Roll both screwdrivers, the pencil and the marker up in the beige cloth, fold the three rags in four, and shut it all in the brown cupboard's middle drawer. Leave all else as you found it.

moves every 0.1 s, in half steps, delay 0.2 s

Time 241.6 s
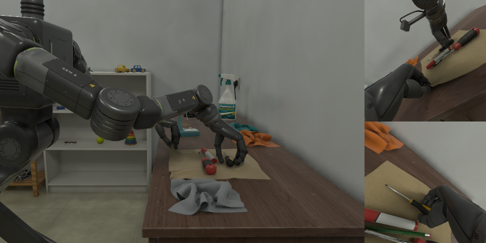C510 R543575477501600500600499500025t515527625i521566626m504568625r487568622l473571609e466529416 L498573512535594501406535497000t515458625i521446627m503452626r487453622l473451610e420559577

Rt500505500i500493500m500494500r500494500l500495500
Rt500501499i500498499m500494499r500494500l500495500
Rt500506498i500496498m500499499r500499499l500493500
Rt501515496i500493498m500499499r500498499l500493500
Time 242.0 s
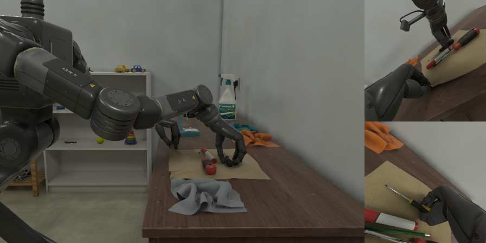C510 R543575477501600500600499500018t515529625i521560626m504562626r487561622l472564609e466529416 L498573512535594501406535497000t515458625i521446627m503452626r487453622l473451610e420559577

Rt501523493i499488496m500496498r500497499l500494500
Rt502524492i499486496m500494498r501497499
hold
Rr501497499
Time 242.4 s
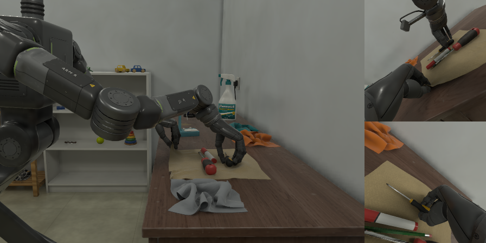C510 R543575477501600500600499500016t516531625i521561626m504562625r487561622l472557609e466529416 L498573512535594501406535497000t515458625i521446627m503452626r487453622l473451610e420559577

Rr500497499
hold
hold
hold
hold
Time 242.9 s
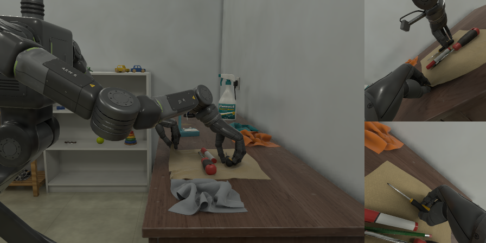C510 R543575477501600500600499500015t516531625i521561626m504562625r487561622l472557609e466529416 L498573512535594501406535497000t515458625i521446627m503452626r487453622l473451610e420559577

hold
hold
R498496501
R498494501
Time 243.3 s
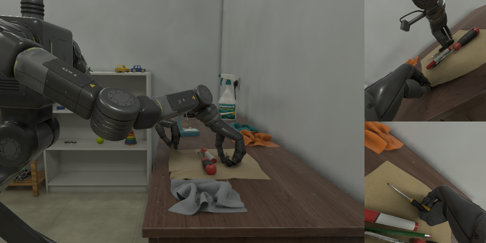C510 R543575477501600500600499500015t516531625i521561626m504562625r487561622l472557609e466529416 L498573512535594501406535497000t515458625i521446627m503452626r487453622l473451610e420559577

R498488501
R498478501
R498470501
R498462501501502502500
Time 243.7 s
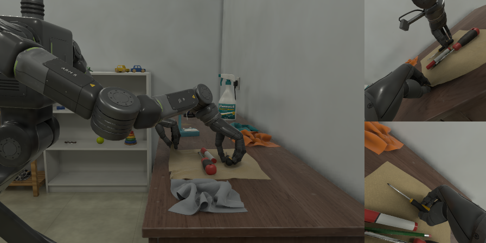C510 R543573477501600500600499500015t516531625i521561626m504562625r487561622l472557609e466528416 L498573512535594501406535497000t515458625i521446627m503452626r487453622l473451610e420559577

R496458501
R490462503501498502500
R481470506498496501500
R471482508498494501500
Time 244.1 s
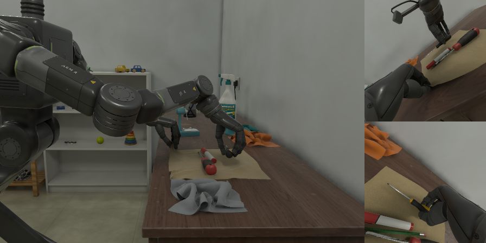C510 R542566478500600500600500500015t516531625i521561626m504562625r487561622l472557609e468526416 L498573512535594501406535497000t515458625i521446627m503452626r487453622l473451610e420559577

R464490512500492500500e496500485
R460496512500492500500
R458496512500490500500
R458498512500490500500
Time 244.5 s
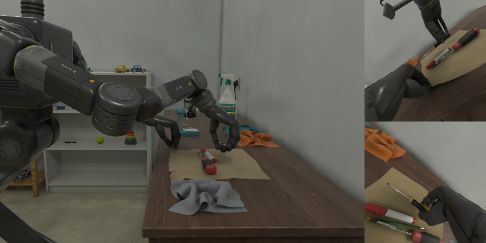C510 R536564479500600500600500504015t516531625i521561626m504562625r487561622l472557609e467526413 L498573512535594501406535497000t515458625i521446627m503452626r487453622l473451610e420559577

R462500511500490500500
R469504509
R477508507501496502500
R487510504
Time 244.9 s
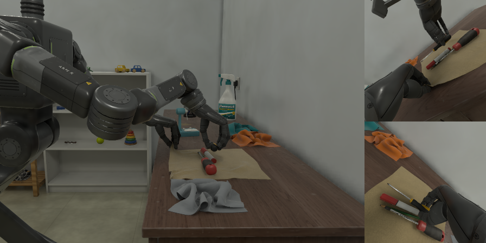C510 R529565482500600499599500510015t516531625i521561626m504562625r487561622l472557609e465528411 L497573512535594501406535497000t515458625i521446627m503452626r487453622l473451610e420559577

R492506502500498500500
R496502501
Rt500522493i499485495
hold
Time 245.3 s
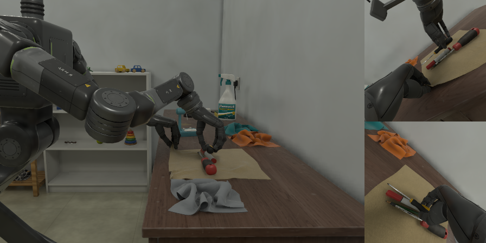C510 R528566482500600500599501512015t516531625i521561626m504562625r487561622l472557609e465529411 L498573512535594501406535497000t515458625i521446627m503452626r487453622l473451610e420559577

hold
hold
hold
R498498501500496500500
R496500499502490499500
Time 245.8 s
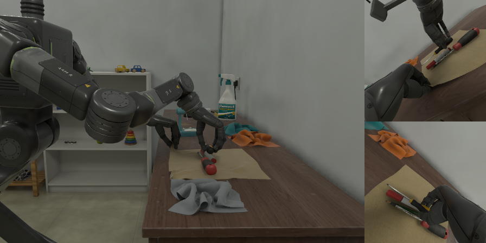C510 R528566482500600499599501512015t516531625i521560626m504562625r487561622l472557609e465529411 L498573512535594501406535497000t515458625i521446627m503452626r487453622l473451610e420559577

R496504499502484499500
R495506497502484499500
R496508499500486500500
R496508499500492500500
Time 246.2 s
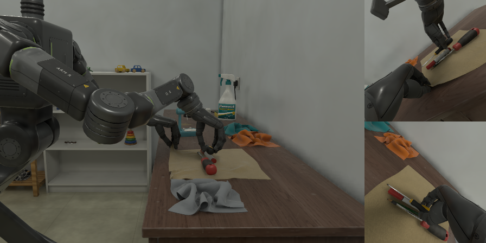C510 R527567482500600500598500521015t516531625i521560626m504562625r487561622l472557609e464529409 L498573512535594501406535497000t515458625i521446627m503452626r487453622l473451610e420559577

R496508501
R498508499
R498508499
R498506501
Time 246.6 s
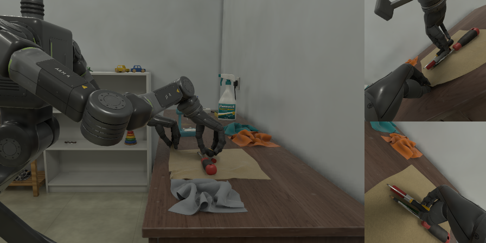C510 R527569482500600500597500523015t516531625i521560626m504562625r487561622l472557609e463530408 L498573512535594501406535497000t515458625i521446627m503452626r487453622l473451610e420559577

R498502501
R498500501
hold
hold
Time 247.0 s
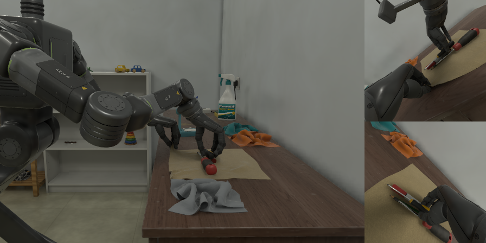C510 R527570482500600500597500523015t516531625i521560626m504562625r487561622l472557609e463530408 L498573512535594501406535497000t515458625i521446627m503452626r487453622l473451610e420559577

hold
hold
Rt501520493i499487495r500498500
Rt500509497i500494498m500498499r500499500
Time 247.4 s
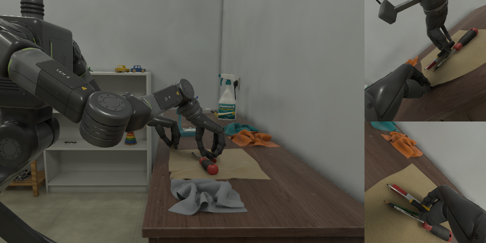C510 R527571482500600500597500523015t516531625i521560626m504562625r487561622l472557609e463530408 L498573512535594501406535497000t515458625i521446627m503452626r487453622l473451610e420559577

Rt500499500i500501500m500501500r500501500
Rt500499500l500501500
Rt500499500i500502500m500502500r500502500l500502500
Rt500499500i500502500m500502500r500503500l500503500
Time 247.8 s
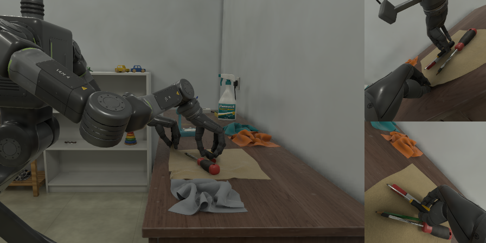C510 R527571482500600500597500523019t516529625i521562627m504564625r487562622l472557609e463530408 L498573512535594501406535497000t515458625i521446627m503452626r487453622l473451610e420559577

Rt500497500i500504500m500504500r500504500l500505500
Ri500506500r500504500l500510500
Rt499499499i500504499m500501500l500508500
Ri500501499l500506500
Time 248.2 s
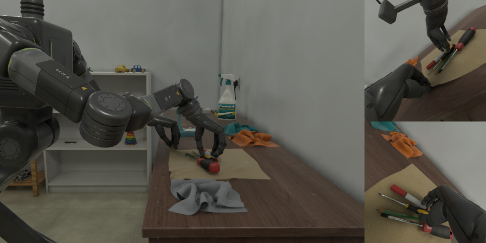C510 R527570482500600500597500523026t516526625i521567626m504567625r487567622l472565609e463530408 L498573512535594501406535497000t515458625i521446627m503452626r487453622l473451610e420559577

hold
hold
hold
hold
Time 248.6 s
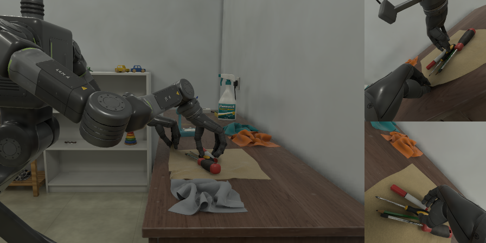C510 R527570482500600500597500523025t515527624i521567626m504567625r487567622l472568609e463530408 L498573512535594501406535497000t515458625i521446627m503452626r487453622l473451610e420559577

R498494501t500501500
R498488501499498498500i500499500
R498478501
R497470497
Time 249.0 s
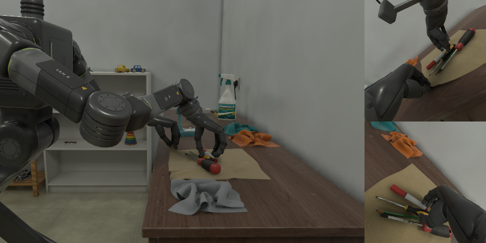C510 R527569482500600500597500524024t515527624i521566626m504567625r487567622l472568609e463530408 L498573512535594501406535497000t515458625i521446627m503452626r487453622l473451610e420559577

R495466491e505482488
R491466484499502498500e503484480
R487472475501506496500e494490473
R482478468500508494500
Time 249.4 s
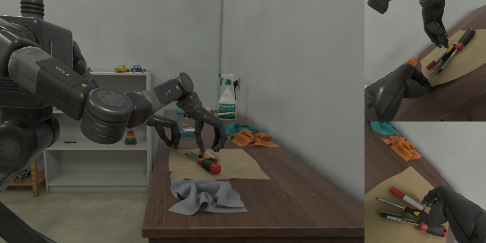C510 R526564480501600500597499523024t515528624i521566626m504567625r487567622l472568609e464527406 L498573512534594501406534497000t515458625i521446627m503452626r487453622l473451610e420559577

R482484466500508494500
R483486470501506496500
R487490477501504498500
R492494486501504498500
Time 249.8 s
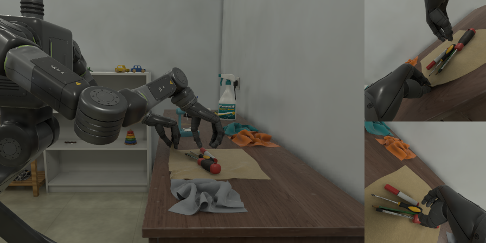C510 R524561475505600500598495519024t515528624i521566626m504567625r487567622l472568609e461527400 L497573512535594501406535497000t515458625i521446627m503452626r487453622l473451610e420559577

hold
R498498499
R498496501
hold
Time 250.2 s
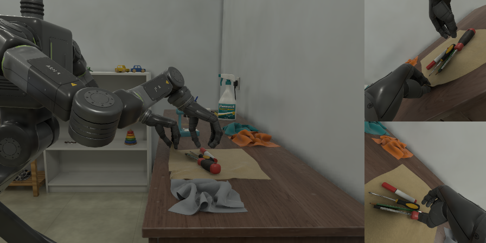C510 R523560473506600501598494517024t515528624i521566626m504567625r487567622l472568609e460528398 L498573512535594501406535497000t515458625i521446627m503452626r487453622l473451610e420559577

hold
R498498501
hold
R495498497t500494500i500506500m500506500r500505500l500506500
R492498494t500492500i500508500m500508500r500508500l500508500
R485498484500502500500
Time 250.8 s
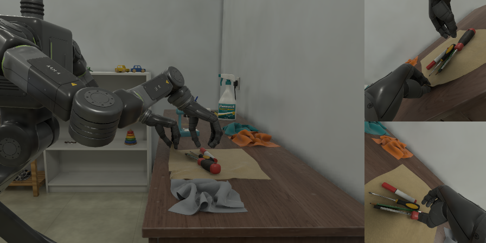C510 R522560473506600501598494517029t515525624i521569626m504570625r487570622l472572609e460528398 L498573512535594501406535497000t515458625i521446627m503452626r487453622l473451610e420559577

R478498475
R471498463499504498500
R465498456499506498500
R460498453499506498500
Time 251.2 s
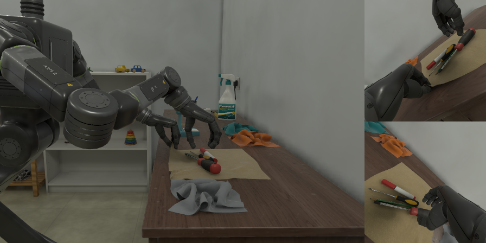C510 R519560469506600501599494516039t515520624i521574626m504575625r487575622l472576609e458528394 L498573512535594501406535497000t515458625i521446627m503452626r487453622l473451610e420559577

R460498453501506498500
R458502454501506498500
R458504456501506496500
R457508458499506496500e463494457
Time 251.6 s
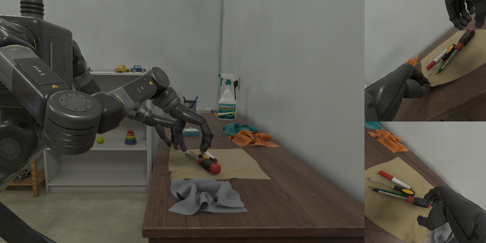C510 R511561458508600501599492511039t515520624i521574626m504575625r487575622l472576609e451528385 L497573511535594501406535497000t515458625i521446627m503452626r487453622l473451610e420559577

R455512461499508496500e463496459
R457516465501508496500e462498463
R458518470501508496500
R469512478501506496500
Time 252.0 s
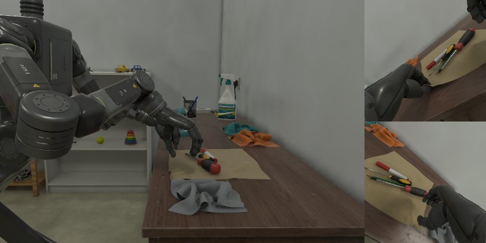C510 R503563452511599501599489507039t515520624i521574626m504575625r487575622l472576609e443528377 L497573511535594501406535497000t515458625i521446627m503452626r487453622l473451610e420559577

R477510486499504496500
R487504491
hold
hold
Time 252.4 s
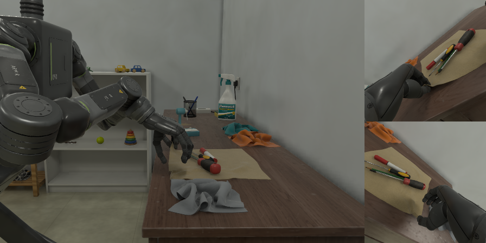C510 R499565448514599500599486504039t515520624i521574626m504575625r487575622l472576609e438528373 L497573511535594501406535497000t515458625i521446627m503452626r487453622l473451610e420559577

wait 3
R500502500501500502500t500505500i500494500m500495500r500494499l500495500
R500504500
R500510500499502504500t500505500m500495500r500494500
R502512499500502506500m500499500l501498500
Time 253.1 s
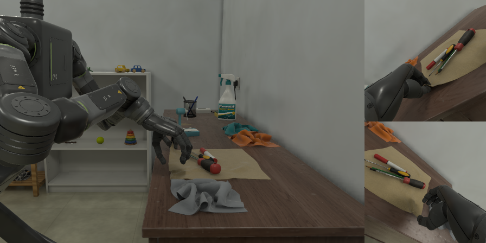C510 R499566448513599501599487504031t515524624i521569626m504570625r487570621l472572609e438528373 L497573511535594501406535497000t515458625i521446627m503452626r487453622l473451610e420559577

R502518499499500511500t500508498i500495499m501498499
R504520499499500511500t500499500i500499500m500499500
R502522501501500510500t500506499i500496499m500497499
R502522499t500497501i500502500m500499500
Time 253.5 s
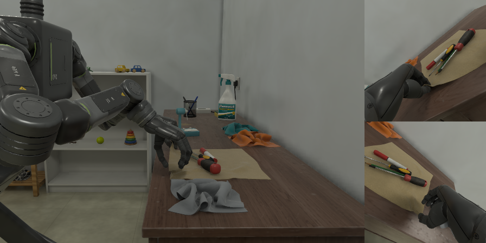C510 R499569447507600500600493503023t515529623i521565625m504568625r487568622l473571609e439529374 L497573511535594501406535497000t515458625i521446627m503452626r487453622l473451610e420559577

R500520500499500504500
R498518501
R498512501
R498508501
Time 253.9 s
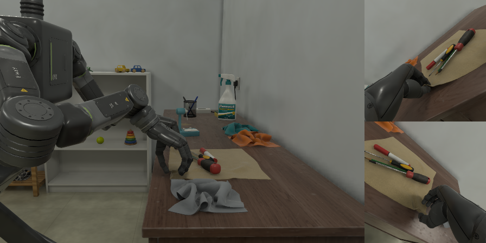C510 R499574447504600500600496503026t515526624i521567625m504567625r487568622l473571609e439530375 L497573511535594501406535497000t515458625i521446627m503452626r487453622l473451610e420559577

hold
hold
hold
hold
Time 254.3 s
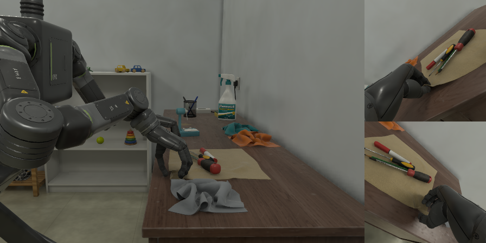C510 R499575447504600500600496503026t515526624i521567625m504567625r487568622l473571609e438531375 L497573511535594501406535497000t515458625i521446627m503452626r487453622l473451610e420559577

R501500502
hold
R501502502
R498504501
hold
R498502501501500502500
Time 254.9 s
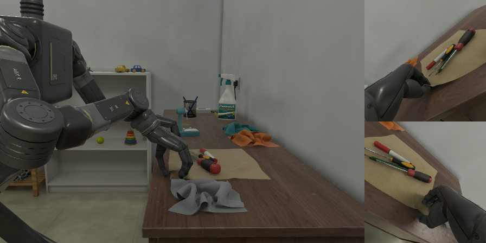C510 R499575447504600500600496503026t515526624i521567625m504567625r487568622l473571609e439531375 L497573511535594501406535497000t515458625i521446627m503452626r487453622l473451610e420559577

hold
hold
Rt500499501
Rt500503500i500496500m500496500r500494500l500495500
